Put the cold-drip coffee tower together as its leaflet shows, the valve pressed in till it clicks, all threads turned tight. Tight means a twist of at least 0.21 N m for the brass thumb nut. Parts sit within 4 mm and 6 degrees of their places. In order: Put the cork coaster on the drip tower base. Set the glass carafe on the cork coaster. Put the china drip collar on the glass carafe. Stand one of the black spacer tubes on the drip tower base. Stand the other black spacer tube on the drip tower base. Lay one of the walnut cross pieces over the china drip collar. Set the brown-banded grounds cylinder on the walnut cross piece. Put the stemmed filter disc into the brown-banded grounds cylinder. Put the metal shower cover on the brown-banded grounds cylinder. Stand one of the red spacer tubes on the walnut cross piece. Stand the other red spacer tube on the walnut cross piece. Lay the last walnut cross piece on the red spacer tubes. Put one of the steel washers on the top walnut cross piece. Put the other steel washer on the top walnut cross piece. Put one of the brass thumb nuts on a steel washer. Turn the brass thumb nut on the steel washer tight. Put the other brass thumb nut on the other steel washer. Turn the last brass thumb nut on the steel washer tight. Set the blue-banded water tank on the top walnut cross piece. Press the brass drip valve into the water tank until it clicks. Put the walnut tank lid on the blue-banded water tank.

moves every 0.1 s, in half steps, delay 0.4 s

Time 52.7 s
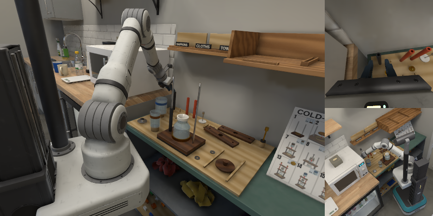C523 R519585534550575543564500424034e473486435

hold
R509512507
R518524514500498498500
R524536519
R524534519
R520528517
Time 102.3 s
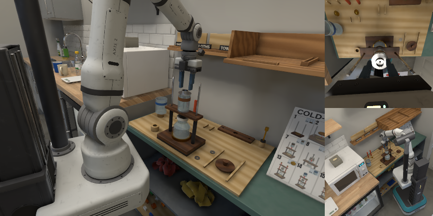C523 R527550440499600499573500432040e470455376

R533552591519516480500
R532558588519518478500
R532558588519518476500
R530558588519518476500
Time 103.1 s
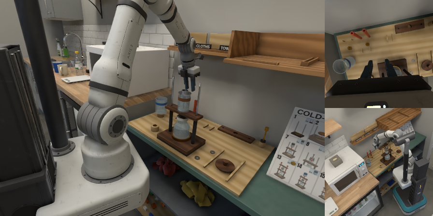C523 R540566478523596516558500419035e482464401

R534552571510512481500
R530548552508508487500
R524542533
R514526514
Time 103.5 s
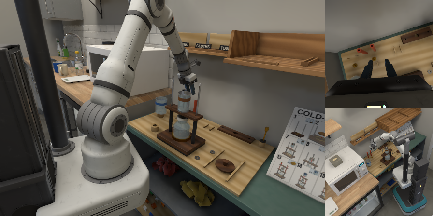C523 R546577496538590521549500413035e486473415

hold
hold
hold
hold
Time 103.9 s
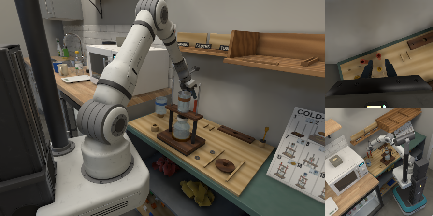C523 R550585503544587522546500411035e488479422

hold
R500500500
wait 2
R508514503500502500500
R515528506
R523542509500502500500
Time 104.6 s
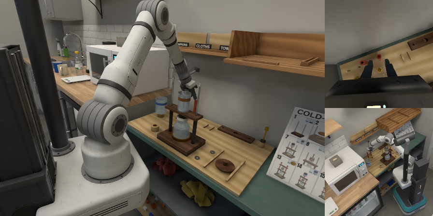C523 R551586504544587523546500411035e489480423

R523544511
R519536508
R513526508
R508514503
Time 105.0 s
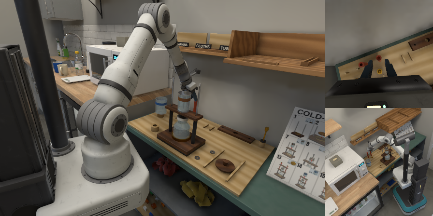C523 R552589504544587522545500411035e490482425

hold
hold
R498498500500500500465
hold
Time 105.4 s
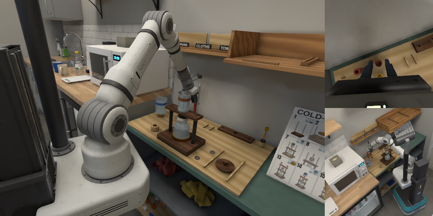C523 R556596506544587522545500410035e494488429

hold
hold
hold
hold
hold
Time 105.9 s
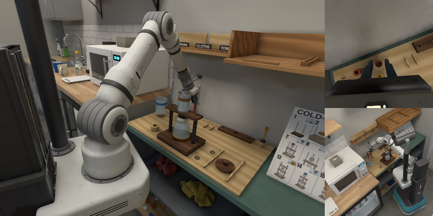C523 R556596506544587522545501410030e494488429

hold
R500478500
R500454500
R497426496
R490412487
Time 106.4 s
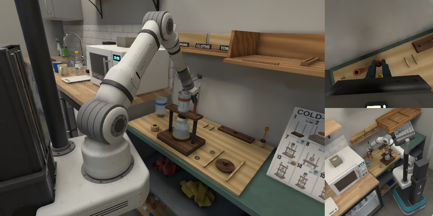C523 R556596506544587522545500410016e494488429

R477404473
R467404460
R460408451
R456412446500498500500
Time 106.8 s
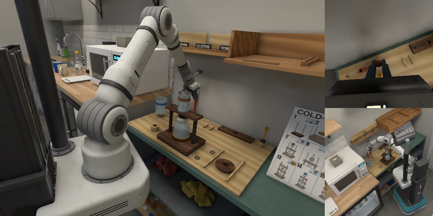C523 R556586506544587522545501410016e492484426

R454414444500494500500
R455416442498490500500
R455416442498488500500
R454416444500488502500
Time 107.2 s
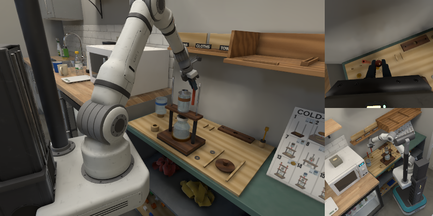C523 R548565496544587523545501411016e483469411

R456414444500486502500
R458414445500486500500
R458412447498486500500
R458410449498486500500
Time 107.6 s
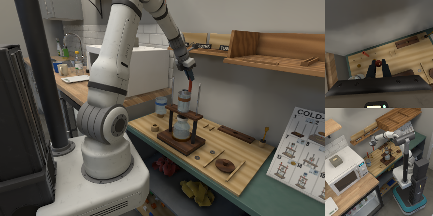C523 R539548485543587526552501414016e474460394

R460410447498486502500
R460414445500488502500
R455420438
R450432433500498500500
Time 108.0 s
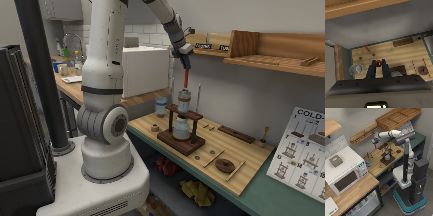C523 R531531474540587530560500420016e465454377

R448450433
R451470440
R463494455
R475512471
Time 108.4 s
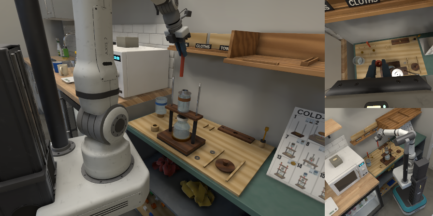C523 R524516464538587532564501423016e459453365

R490516487
hold
hold
hold
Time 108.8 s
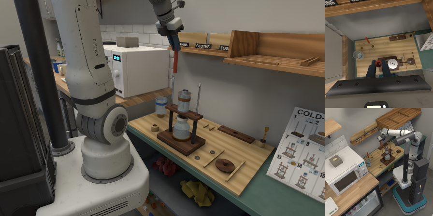C523 R515511452538587532564501423016e451454351

hold
hold
R500500500
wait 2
R500502500
R500506500
R500508498
R500510498
R500510500
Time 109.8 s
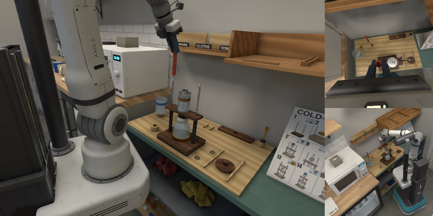C523 R514513451538587532564500423016e451454349

R500510500
R500508500
hold
hold
